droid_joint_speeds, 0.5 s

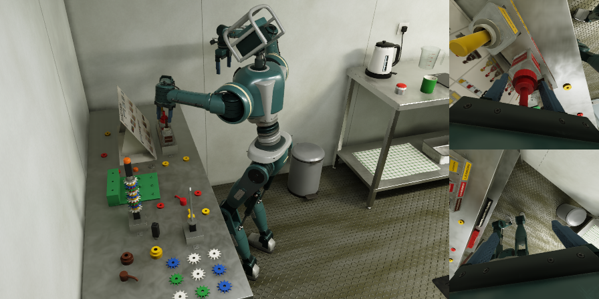R joints 129 59 -102 121 -62 98 -118, 345 -234 352, 0 0 -100, 0 -100 0, 110. L joints 93 16 -106 74 -90 88 147, 530 106 144, 1 23 -97, -100 3 0, 64. Torso joints 426. Base. Camera -648 1525 1157, 41 -72 -56, -87 -49 0

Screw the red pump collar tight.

[0.00, 0.00, 0.00, 0.00, 0.00, 0.00, 0.00, 0.00, -0.08, 0.23, 0.15, 0.12, 0.10, -0.23, -0.12, 0.42, 0.000, 0.000, 0.000, 0.000]
